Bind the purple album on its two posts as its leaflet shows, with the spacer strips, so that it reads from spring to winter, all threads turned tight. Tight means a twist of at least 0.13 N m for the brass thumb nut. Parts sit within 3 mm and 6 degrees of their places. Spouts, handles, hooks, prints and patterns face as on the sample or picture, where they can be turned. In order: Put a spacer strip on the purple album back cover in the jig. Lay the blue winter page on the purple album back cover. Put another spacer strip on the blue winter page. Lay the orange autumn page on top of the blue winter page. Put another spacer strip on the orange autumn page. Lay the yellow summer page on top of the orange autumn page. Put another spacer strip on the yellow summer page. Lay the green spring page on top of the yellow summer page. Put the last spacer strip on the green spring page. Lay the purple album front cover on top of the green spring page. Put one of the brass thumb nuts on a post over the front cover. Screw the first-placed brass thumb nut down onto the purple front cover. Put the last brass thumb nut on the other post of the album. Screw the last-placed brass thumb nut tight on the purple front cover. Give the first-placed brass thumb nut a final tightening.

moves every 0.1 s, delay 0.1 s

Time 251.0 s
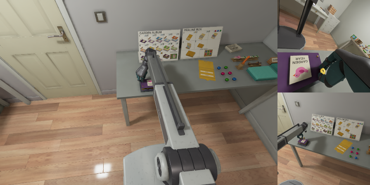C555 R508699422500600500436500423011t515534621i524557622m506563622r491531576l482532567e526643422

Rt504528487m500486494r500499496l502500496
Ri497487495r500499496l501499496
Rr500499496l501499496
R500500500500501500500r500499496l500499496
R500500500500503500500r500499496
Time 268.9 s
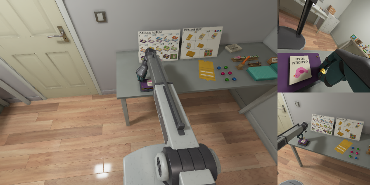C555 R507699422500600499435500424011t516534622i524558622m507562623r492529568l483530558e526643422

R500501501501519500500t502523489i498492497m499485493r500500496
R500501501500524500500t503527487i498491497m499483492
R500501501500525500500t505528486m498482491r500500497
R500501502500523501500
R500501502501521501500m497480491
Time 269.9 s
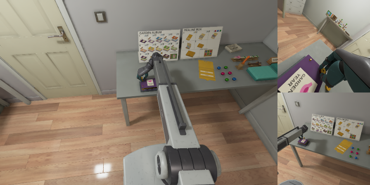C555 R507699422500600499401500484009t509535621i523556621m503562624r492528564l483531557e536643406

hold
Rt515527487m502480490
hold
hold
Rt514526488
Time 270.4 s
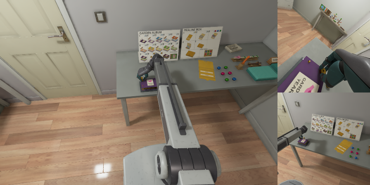C555 R507699422500600500400500491008t509535621i523556621m500561623r492528564l483531557e536643405

R500500502500499500500t506512496i499496499m504493497r500500499
R499500502500496500500t499499500i499499500m500502501r500500501l500499500
R499500501500495500500m500503500r499500500l500500499
R500499501500494500500t499499500i499499499m499503500r500500499l500501500
R500499502500493500500t500499500i500501500r500500499l500501500
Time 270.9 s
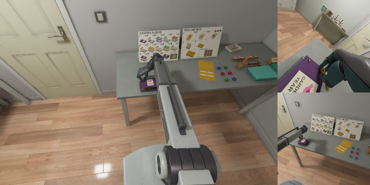C555 R507699422500600500401500486012t508533621i524557622m500563623r492528565l483531556e536643407

R500499502500493500500i500502499m500502500
R500500501500495500500t502495499i500509500m500505500r500500501l500500502
R500500501t504489500i501516500m502508500r500500505l500499506
R500500501500499500500t505491501i500517500m504507500r500502509l500500510
Rt504495501i500508501l500500506
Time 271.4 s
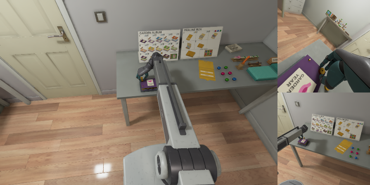C555 R507698422500600500403500477030t511525621i524570622m501570623r492528568l482531560e535643409

Ri499500501m503501500r499501504l500500506
Rm503500500r499501503l500500505
R501500500500498500500t501500500i500497500r499501503l500501505
R501500500500490500500r500501503l500501502
R500500500500479500500l500501502
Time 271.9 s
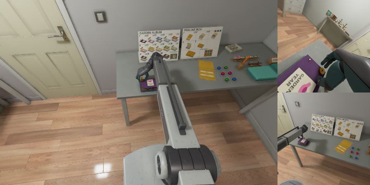C555 R507698422500600500403500475035t514523622i524573623m506572623r491531577l482531569e535643410

R500500501500468500500l500501502
R501500501500462500500
R501500501499466499500
R501501500499475499500t500501500i500499500m500498500
R501501500500487500500t500504500i500496500m500494500
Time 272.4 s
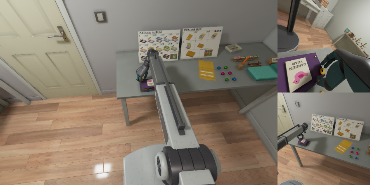C555 R507699422500600500431500428034t515523622i524572623m506572623r491531578l482532570e526643422

R500501500500495500500i500496500
Rt500504500i500495500m500494500
Rt500504500i500495500m500494500
Rt500504500i500495500m500494500
Rt500504500i500495500m500499500
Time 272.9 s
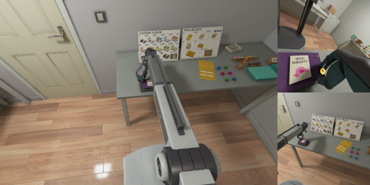C555 R507699422500600500437500423022t515528622i524565623m506564623r491531578l482532570e525643422

Rt500504500i500495499
Rt500504500i500495499
Rt500505500
Rt500505500i500503501
Rt501506498i499501500m500496498
Rt502516494i498495499m499490496r500499496l501500498
Rt503526488i498488497m499485494l502499496
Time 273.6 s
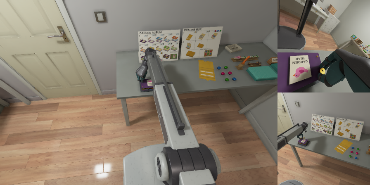C555 R507699422500600500436500423014t515533622i523561622m506563623r491531578l482532570e525643423

Rt503528486i498487496m499484493r500499496
Rt503528487i498487496m499484493r500499496l502499496
Rm499484493r500499496l501499496
Rr500499496l501499496
Rm501484493r500499496l501500496
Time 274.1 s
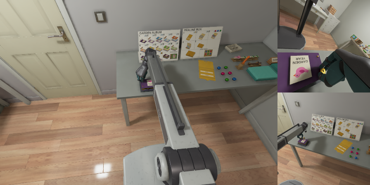C555 R508699422500600500437500423010t515535621i523557622m504561623r492529572l483530563e525643422

R499500501500502500500i498490497r500499496l501500497
R499500501500506500500r500499496l501500497
R500500500500513500500r500499496l500500498
R500501501500519500500
R499501501500523501500t503528486i498491497m498483492r500500497l500501499
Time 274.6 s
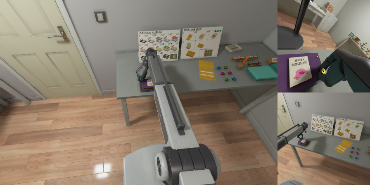C555 R507699422501600500425500434010t514534622i523557622m507562623r492528567l483530558e528643420

R499501501500524501500
R499501502500523500500
R499501503501521500500t508528486m499481491r500501497
R499501503501520500500
R499500502501520500500
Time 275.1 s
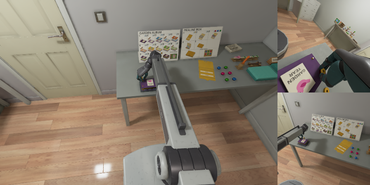C555 R507699422500600500407500464010t510535621i523556621m505563623r492529565l483531557e534643412

R499500502500520500500
R500500502500519500500t511528487
R500500503501513501500
Rt514528487
hold
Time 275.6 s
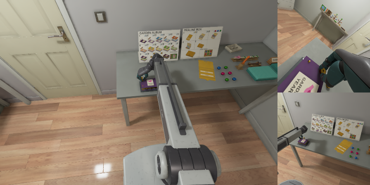C555 R507699422500600500400500491008t508535621i523555621m505563623r492529564l483531557e536643405

hold
R500500502500498499500t508515495i499496499m500490496r500500499
R500500502500496499500t499500500i500499500m500501500r500500501l500499500
R500500502500494500500t500499500i500501500r499500500l500500499
R500499502500494500500r500500499l500501500
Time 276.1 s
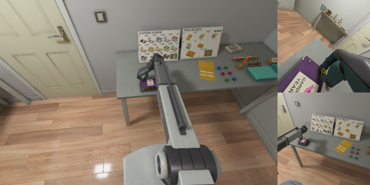C555 R507699422500600500401500488011t507534621i524555621m505564624r492529565l483531557e536643406

R500499502500493500500t501500500i499501501m500500499r500500499l500501500
R500500502500493500500t501500500i499501501m500501500
R500500501500495500500t501496500i500505501m500505500r500500501l500500501
Rt505492500i500514502m500507500r500501507l500500505
R500500501500499500500t506490500i500520501m501509499r499501506l500500507
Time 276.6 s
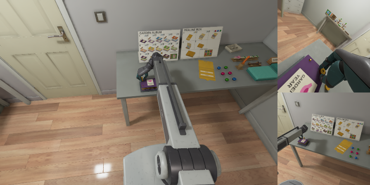C555 R507698422500600500403500478018t508531621i524561623m505567624r492529565l482531557e535643409

Rt505493500i500513499m501505499r499502509l500500510
Ri500503499r499501507l500501507
Rt502500500i500497499m501499500
R501499500500498500500t501500501r500501503l500501502
R501499500500490500500i500498500l500501502
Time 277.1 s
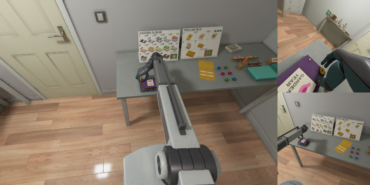C555 R507698422500600500403500477036t514523621i524573623m506573623r491531577l482532567e535643409

R501500501500479500500m500499500
R501500501500468500500l500500503
R501500501500462500500
R500501500499466500500l500500501
R500501500499475499500t500502500m500499500l500500501
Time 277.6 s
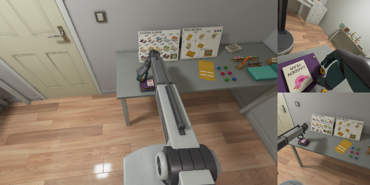C555 R507698422500600500424500435034t515523622i524572623m506572623r491532578l482532570e528643420

R501501500500486499500t500506500i500496500m500495500
R500501501500495500500
Rt500505500i500496500m500495500
Rt500505500i500496500m500495500
Rt500505499i500496500m500495500
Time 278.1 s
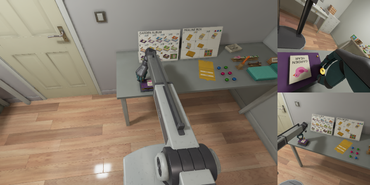C555 R507699423500600500437500423024t515528622i524568623m506566623r491532578l482532570e525643423

Rt500506499i500496500m500495500
Rt500505500i500496500m500495500
Rt500499500i500496500m500501500
Rt500499500i500496500m500501500
R501501500i500496499
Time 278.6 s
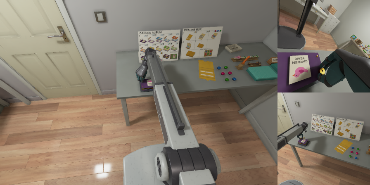C555 R507699422500600500436500423016t514530622i524560622m506563623r491532578l482532570e525643423

Rt500502500i500499500m500499500
Rt502513496i499495499m499493497r500499498l501500499
Rt503523491i498490497m499488495r500499496l501499496
Rt504529486i497485495m499485493l502499496
Rr500499496l502499496
Rt503524489i498489496r500499496l502500496
Rt502526488i498488496m500485493r500499496l501499496
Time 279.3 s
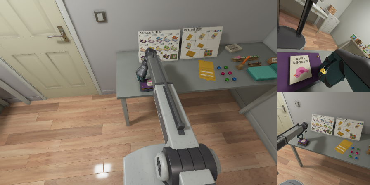C555 R508699422500600500436500423010t516535621i523558622m505562623r492530574l483531565e526644422

Rr500499496l501499496
R500500501500502500500r500499496l500499496
R500500501500506500500r500499496
R500500501500512500500t501526488r500499496l500500498
R499500501500518500500r500499496l500501498
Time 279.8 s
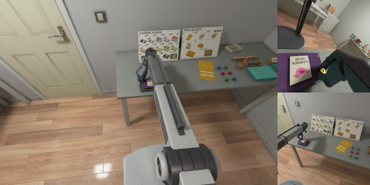C555 R507699422500600500430500428010t516535621i523558622m507562623r492529568l483530559e527643421

R499500501500523500500
R499500501500525500500r500500496
R499500501501524501500
R499500502501521501500
R499501502500520500500t507526488i498490497m498482492r500501498
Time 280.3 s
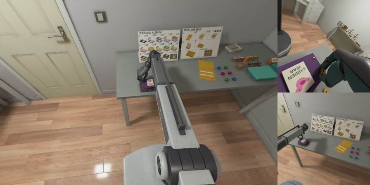C555 R507699422500600500408500461010t510534621i523556621m507563623r492528565l483531557e533643413

R499501503500520500500
R500500503501521500500t510527487
R500501503501519500500
R500501503500512500500t513527487i499494498m497480491
R500501503500505500500
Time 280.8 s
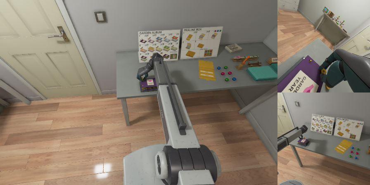C555 R507699422500600499401500489009t508534621i523554621m507564623r492529564l483531557e536643406

R500501502t515527487
Ri498493498m503483492
hold
R500501501500501500500t513526488m502484492
R500500501500500500500t505513495i498495498m498492496r500500499
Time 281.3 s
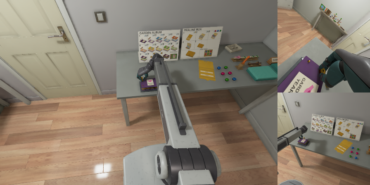C555 R507699422500600500400500491010t511534621i524556622m507561623r492529564l483531557e536643405

R501500501500497500500t498500500i499498500m497500500r500500499
R500500501500495500500i500499500r499500500
R500499502500494500500t500500499m499501500r499500500
R501499502500493500500t501500500i499500500r500500499
R501500501500493500500t501499499i499501500m499502499r500500499
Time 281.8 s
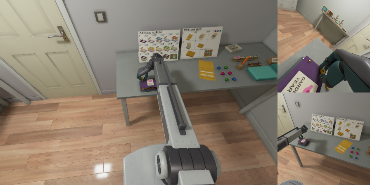C555 R507698423500600500401500484013t509532621i524557622m503563623r492529565l483531557e536643408

R500500501500494500500t501496500i500505501m499505500r500500501l500500501
R500500501t503492500i499513501m501509500r500501507l500500506
Rt504491501i499517500m502510500r500501505l500500505
Rt504494501i499514500m503506500l500501509
Rt502498501i500504499m502502500r499501503l500501505
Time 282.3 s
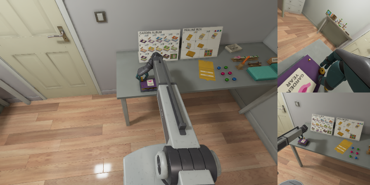C555 R507698423500600500403500478036t514523622i523574623m505574623r492530571l483531563e535643409

Rt501500500i501498500m501499500
R501500500500499500500m501498500r499501503l500501502
R501499500500493500500r500501503l500501502
R501499500500483500500r500501503l500501502
R500500501500472500500l500501502
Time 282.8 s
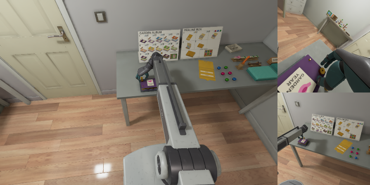C555 R507698422500600500404500471034t514523622i524572623m506572623r491531575l482532567e534643411

R500501501500464500500r500500502l500500504
R500501501499464500500l500500501
R501501500499471500500i500499500l500500502
R501501500500482499500t501503500i500496500m500496500
R501500500500492499500t501504500i500494500m500495500
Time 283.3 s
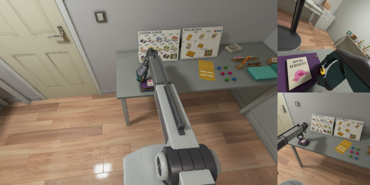C555 R507699422500600500434500425033t515523622i524572623m506572623r491531578l482532570e526643422

R500500501t500504500i500494500m500495500
Rt500504500i500494500m500495500
Rt500503500i500494499m500495500
Rt500504500i500494499m500495500
Rt500504500m500495500
